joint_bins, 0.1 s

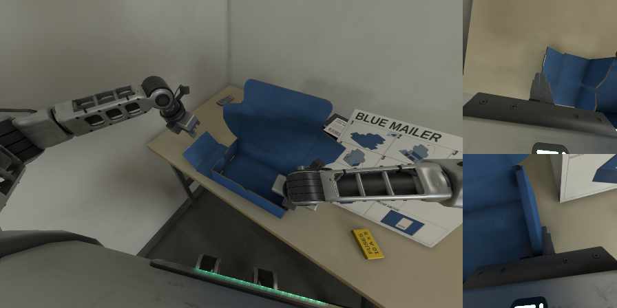R joints 73 34 -111 124 40 -86 120, 354 -127 821, 38 -14 -92, -34 -94 1, 9. L joints 58 55 -67 104 65 -73 27, 489 241 889, 30 -13 -94, -33 -94 2, 0. Torso joints 426. Base. Head 12 52. Camera 112 15 1292, 61 13 -78, 20 -98 0

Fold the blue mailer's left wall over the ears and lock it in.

128 128 128 128 128 128 128 10 121 130 127 125 123 140 127 0 128 128 128 128 128 128
